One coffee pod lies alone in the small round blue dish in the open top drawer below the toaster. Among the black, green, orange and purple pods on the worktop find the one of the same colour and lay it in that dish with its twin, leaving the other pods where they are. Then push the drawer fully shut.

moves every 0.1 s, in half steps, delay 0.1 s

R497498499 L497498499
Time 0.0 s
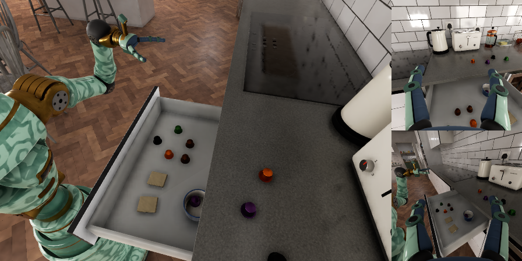C549 R443553259565507576576501435083t500451596i500549597e411612214 L475562375592507461460510409083t500550596i500451597e413615410

Le512506496
Le529514487
R498500501 Le541520479
Le544520475
L496498502e547518474
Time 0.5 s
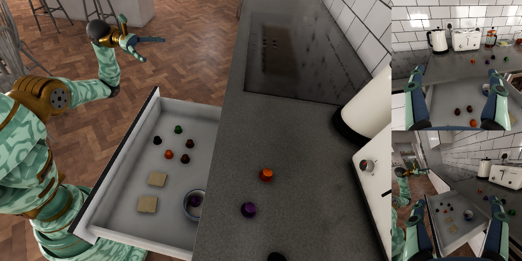C549 R443553259565507576576502435083t500451596i500549597e411611214 L475562375592507461460510409083t500550596i500451597e418618408

Le548516471
Le551514467
L500500496t500495500i500507500e547510469
L508504485502500504500t500488500i500512500e529502483
L518508469503500505500t500488500i500512500
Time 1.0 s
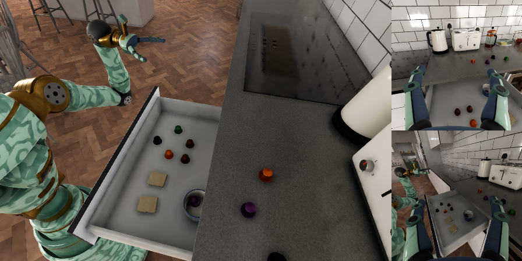C549 R443553259565507576576502435083t500450596i500549597e411612214 L475563375592507460460510409081t500547597i500455597e431622400

L531516446504500512500t500490500i500511500
L543524426504502516500t500493500i500511500
L549524416506502517500t500495500i500510500
L550526414506502517500t500495500i500504500
L551528415505502518500t500495500i500504500e544450498
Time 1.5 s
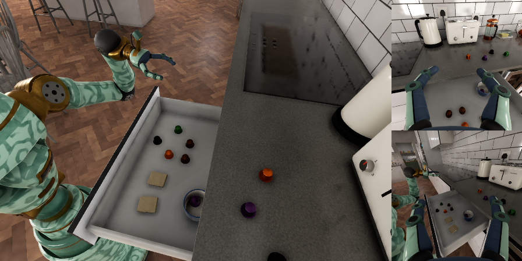C549 R443553259565507576576502435083t500450596i500549597e411612214 L486568357589521460458509410050t500533597i500471597e434616402

L551528415505502518500t500501500e560460476
L552528413507500519500t500491499i500522495e573474454
L552528413507502519500t500498500i500501500
L551528411507502519500t500497500i500497500
L551528411507502519500t500501500
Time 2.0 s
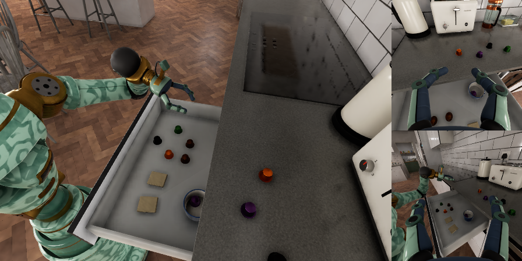C549 R443553259565507576576502435083t500450596i500549597e411612214 L500576335584537461456506411034t500526597i500481596e450607394

L552528413506502517500
L550528414505502518500
L551528415504502516500
L552530417506502515500
L551536420506502515500
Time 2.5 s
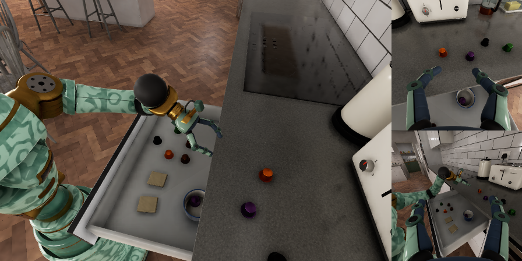C549 R443553258565507576576502435083t500450596i500549597e411611214 L515584311576552462454504412041t500527596i500474597e463606371

L551540424506502517500
L550548431506500520500
L545552443506500520500
L533544463504502516500
L521532480504502512500
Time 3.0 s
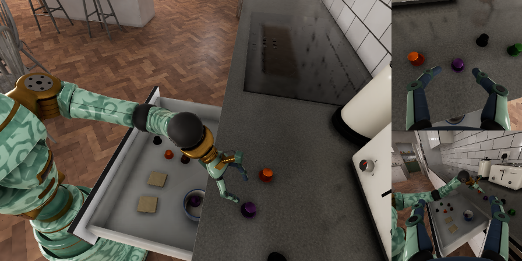C549 R443553258565507576576502435083t500450596i500549597e411611214 L528597292566567465452501412041t500527596i500474597e468602352

L508516494
hold
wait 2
L499498503
L499500503
L503506501
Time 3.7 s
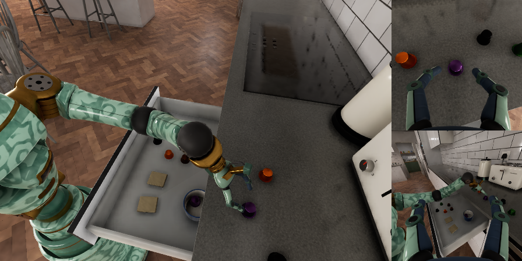C549 R443553258565507576576502435083t500450596i500549597e411611214 L530600291563570465452500413041t500527596i500474597e468602348

L506516499
L512530496
L513536495
L512532496
L508522498e500500496
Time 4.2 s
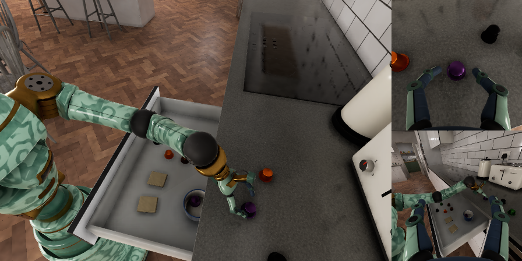C549 R443553258565507576576502435083t500450596i500549597e411611214 L533607289563570465452500413041t500527596i500474597e467604347

hold
hold
hold
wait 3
L496496505
hold
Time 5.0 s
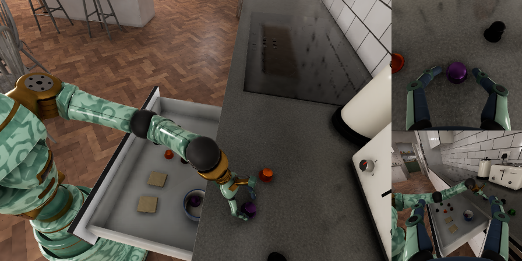C549 R443553258565507576576502435083t500450596i500549597e411611214 L534609289563569465452500413041t500527596i500474597e467604346

hold
Lt500499500i500501500
L498500501t500495500i500505500
hold
L498500501t500495500i500505500
L498500501t500495500i500505500
Lt500495500i500505500
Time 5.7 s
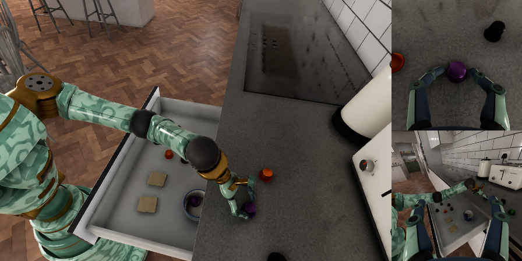C549 R443553258565507576576502435083t500450596i500549597e411611214 L534609289563569465452500413033t500522597i500478597e467604347

Lt500495500i500505500
Lt500495500i500505500
Lt500495500i500505500
L497494504t500496498i500506498
L496482505t500492497i500513495
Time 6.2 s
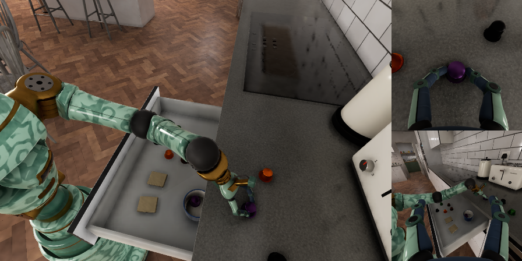C549 R443553258565507576576502435083t500450596i500549597e411611214 L534609289563569465452500413023t500516597i500483597e467604346

L488464506t500489495i500518492
L470450516i500517493
L447444527498502501500t500488496
L424462537
L409488542e489528557
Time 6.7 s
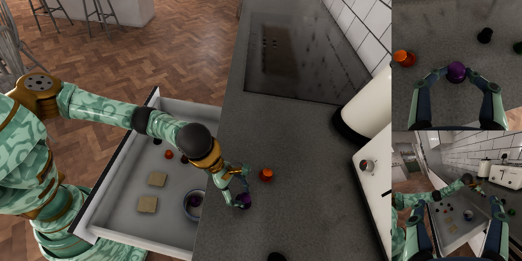C549 R443553258565507576576502435083t500450596i500549597e411611214 L528600292563569465451500413020t500516596i500484596e467603350

L406512544500502500500
L410530544
L426556536
L446578526500502500500
L472594515
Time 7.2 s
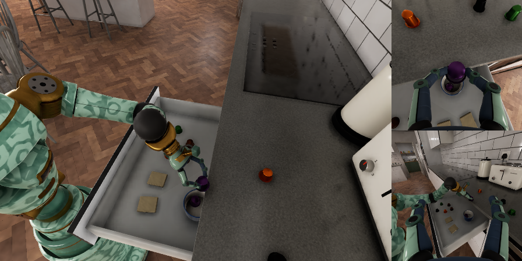C549 R443553258565507576576502435083t500450596i500549597e411611214 L505605302562569464450500413020t500515596i500484596e462614365

L491600505
L500498504
hold
hold
hold
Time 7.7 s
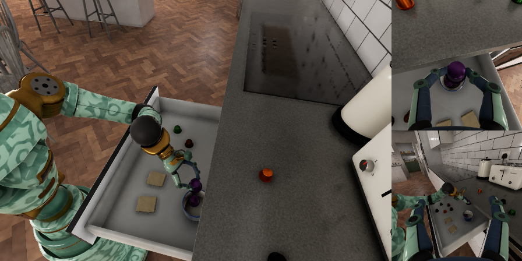C549 R443553258565507576576502435083t500450596i500549597e411611214 L503610304562569464450500414020t500515596i500484596e459617368

hold
Le504488507
Le511464526
L496498502e516444539
Le516434539
Le513432534
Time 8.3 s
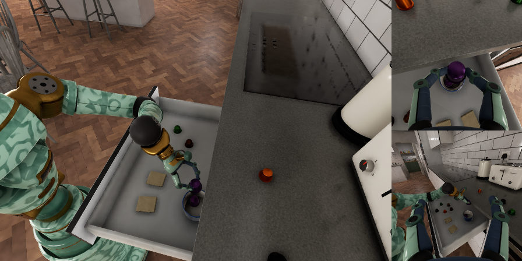C549 R443553258565507576576502435083t500450596i500549597e411612214 L503610303562569464450500414020t500515596i500484596e461610373

Le509432527
Le507432523
Le506436515
Le504436512
Le502434508
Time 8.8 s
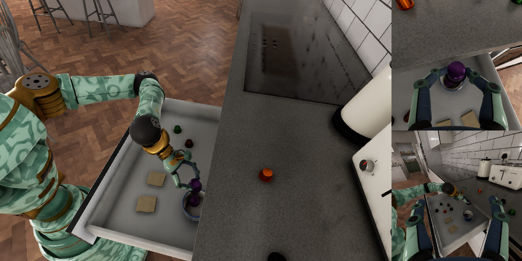C549 R443553258565507576576502435083t500450596i500549597e411612214 L503610304562569464450500414020t500515596i500484596e463592380

Le501452502
hold
hold
hold
hold
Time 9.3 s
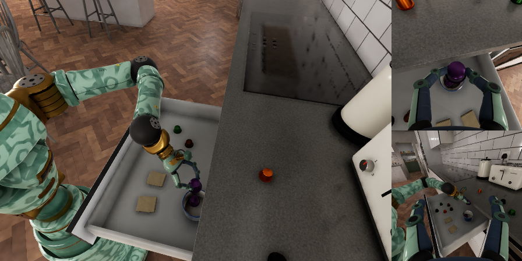C549 R443553258565507576576502435083t500450596i500549597e411611214 L503610304562569464450500414020t500515596i500484596e463583381

L498514501499502498500
L498534501499508498500
L501558502500514500500
L507576501500518500500e496532505
L515584499500520500500e497532499
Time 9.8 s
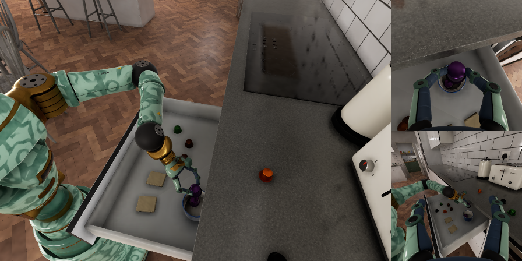C549 R443553258565507576576502435083t500450596i500549597e411611214 L503619303559569459443500417020t500515596i500484596e463587382

L521580496500520500500
L518562495500516500500
L514540497500510500500
L508518498
hold
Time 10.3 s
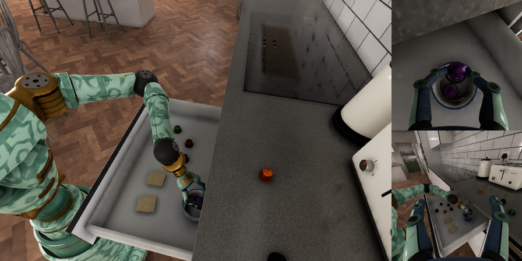C549 R443553258565507576576502435083t500450596i500549597e411612214 L508636302553569451433500426020t500515596i500484596e462594381

hold
hold
L498506501
L496518500502502499500
L496532500
L497542499
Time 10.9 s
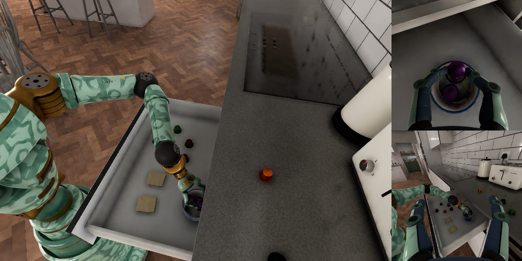C549 R443553258565507576576502435083t500450596i500549597e411611214 L508639302553570451432501427020t500515596i500484596e462595381

L497542499
L498536501e500516491
L498524501e501508493
L498512501
L498506501
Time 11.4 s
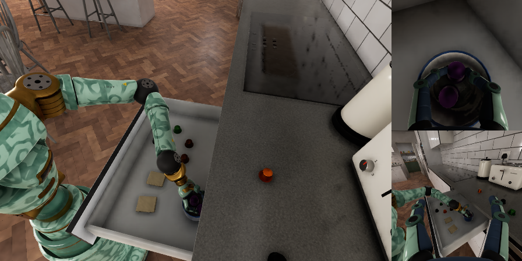C549 R443553258565507576576502435083t500450596i500549597e411611214 L508648302553570451432500427020t500515596i500484596e462600379

hold
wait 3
Lt500491497i500512496
Lt500497499i500504499
Lt500501500i500499500
Lt500503500i500498500
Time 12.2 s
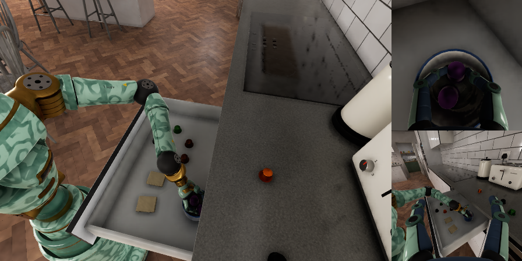C549 R443553258565507576576502435083t500450596i500549597e411612214 L508649302553570451432501427021t500516596i500484596e462601379

Lt500502500
hold
hold
hold
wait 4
L497486499
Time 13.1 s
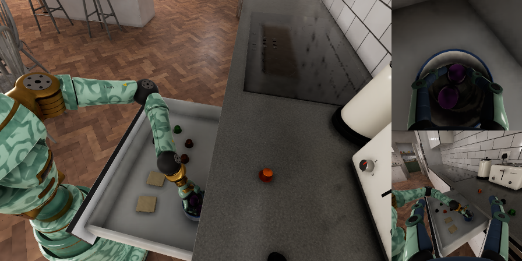C549 R443553258565507576576502435083t500450596i500549597e411612214 L508649302553570451432501427025t500518596i500482596e462601379

L496470502
L493446508500498500500
L486424516501496502500t500501500
L476410528501494502500e492452533
L469408541502490504500e485446541
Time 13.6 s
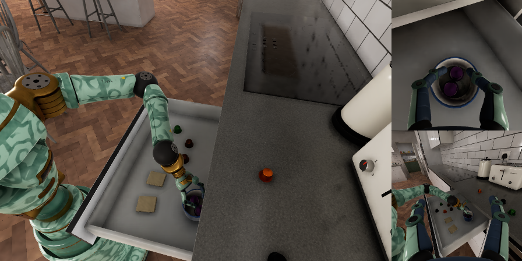C549 R443553258565507576576502435083t500450596i500549597e411612214 L506636304553570453434500425026t500519596i500482596e462596382

L466420560503488505500i500499500e473454552
L463438577503488505500e460466561
L464458593503488505500e442478575
L464476601500490504500e429488572
L466490605502490504500e421488570
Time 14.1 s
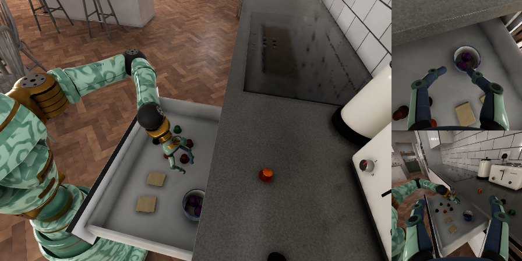C549 R443553259565507576576502435083t500450596i500549597e411611214 L497619324555573460442499419027t500519596i500481596e452585397

L467496607503490505500
L467498607503490505500
L464498606502490504500
L461498603502490504500
L456498603503490505500
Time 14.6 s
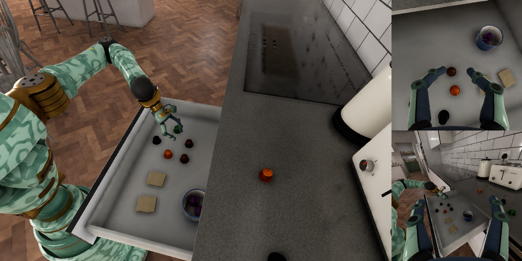C549 R443553259565507576576501435083t500450596i500549597e411612214 L488619352555576466450498414027t500519596i500481596e427584415

L453498601503490505500
L447498599502488504500
L443498595502488504500
L437498593503490505500e399502491
L435498592503490505500e397506483
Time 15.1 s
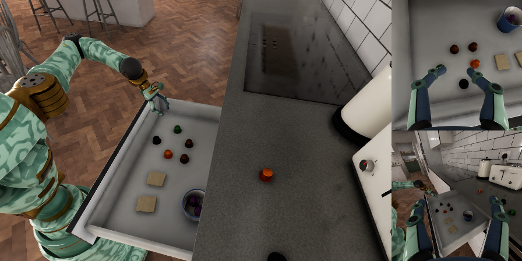C549 R443553259565507576576502435083t500450596i500549597e411612214 L475619379555579473459498409027t500519596i500481596e398583419

L433498588503490505500e405504477
L432498587503490505500e416502471
L429500586502490504500e420502467
L432512582503490505500e434506469
L440528576503488505500
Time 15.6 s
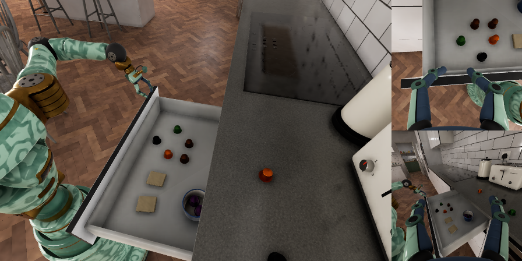C549 R443553259565507576576502435083t500450596i500549597e411612214 L457619403554582480468498405027t500519596i500481596e372584412

L458554558503488505500
L476574537505488504500
L493568517504490503500
L500550504502494504500e507512505
L502526499
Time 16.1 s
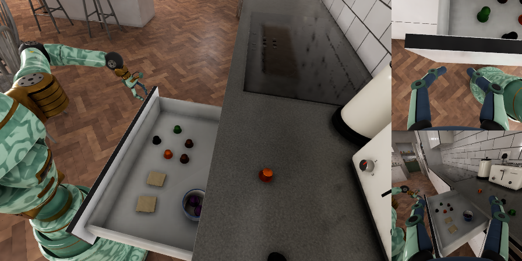C549 R443553259565507576576502435083t500450596i500549597e411612214 L450634414552584488477500403027t500519596i500481596e366586409

L499508498500500500500
hold
hold
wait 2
L508498498
L521498496500500496500
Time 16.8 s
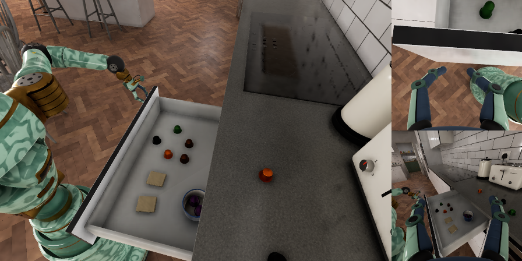C549 R443553259565507576576502435083t500450596i500549597e411612214 L450636414552585488478500403027t500519596i500481596e367587409

L542500490498498492500
L564500485498498487500
L588500479498496483500e567516531
Re501500497 L603500477498496483500e580520529
L609500476497496481500e585516526
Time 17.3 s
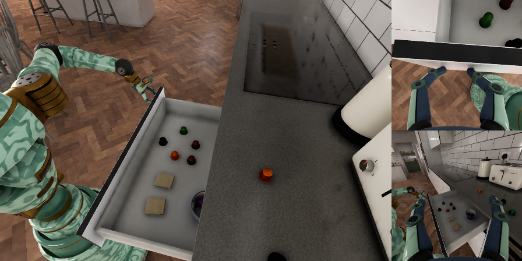C549 R443553259565507576576501435083t500450596i500549597e411612214 L463637411559580488479500402027t500519596i500481596e376589414

L609500476497496481500e594508521
L609500476497496481500t500500501e596502516
L607500476497496481500
L607500476497496481500
L605500477497496481500
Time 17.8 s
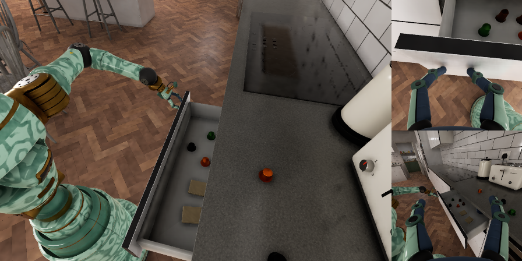C549 R443553259565507576576501435083t500450596i500549597e411612214 L492637404571569488482501402027t500519596i500481596e401591419

L601500477497496481500
L593500479498496483500
L580498481497496486500
L570498484496496488500
L558498486497498490500
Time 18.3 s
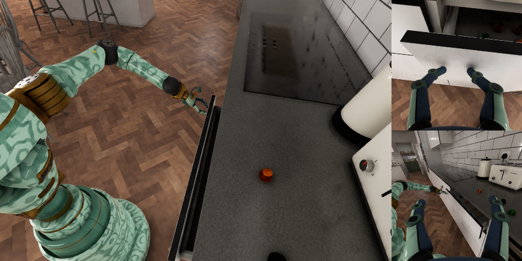C549 R443553259565507576576502435083t500450596i500549597e411612214 L518638398581557488485501401027t500519597i500481596e427586415

L548498489499498494500
L537498492e535510480
L529498494
L519498497
L511496499
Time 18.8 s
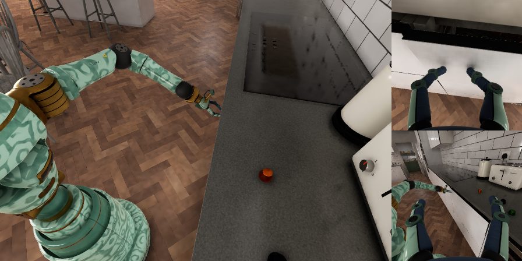C549 R443553259565507575576502435083t500450596i500549597e411612214 L530638395584553488486500401027t500519597i500481596e438586409

L504496498
hold
hold
L486496503499500503500t500506499i500494500
L470492507501498506500t500521499i500482500e478494514
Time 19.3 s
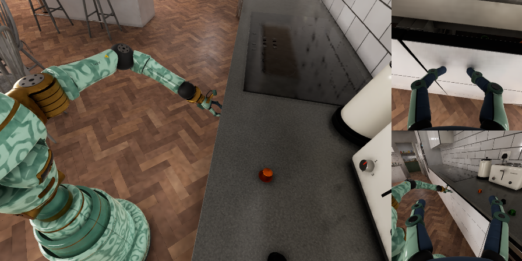C549 R443553259565507576576501435083t500450596i500549597e411612214 L532638395584553488486500401027t500519597i500481596e440586408

L444484513503498514500t500528499i500471500e451494527
L424474519502500521500t500524500i500475500e432496535
L419462517501500524500
L425454512503500523500
L446458508502502517500
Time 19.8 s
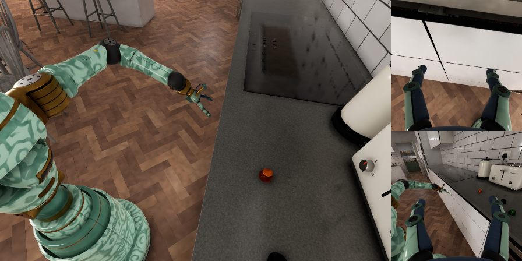C549 R443553259565507576576501435083t500450596i500549597e411612214 L517633399575565490487500401083t500549596i500452597e426585415

L465470507501502511500
L481484503
hold
hold
L500498500
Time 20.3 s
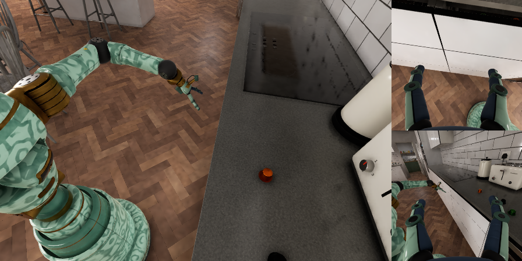C549 R443553259565507576576502435083t500450596i500549597e411612214 L509626400569572490486500401083t500550596i500451597e418586418

hold
hold
hold
hold
hold
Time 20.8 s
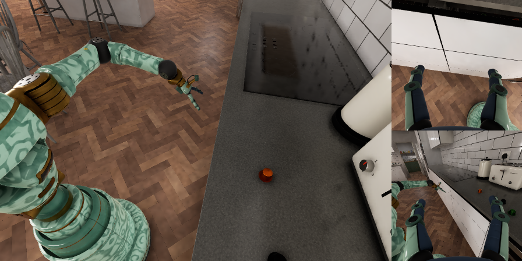C549 R443553259565507576576502435083t500450596i500549597e411612214 L509627400569571490486500401083t500550596i500451597e418586418

hold
hold
hold
hold
hold
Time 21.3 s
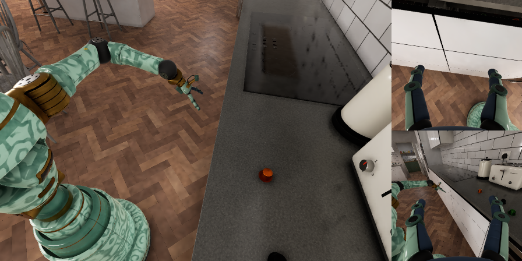C549 R443553259565507576576502435083t500450596i500549597e411612214 L509627400569571490486500401083t500550596i500451597e418586418

done
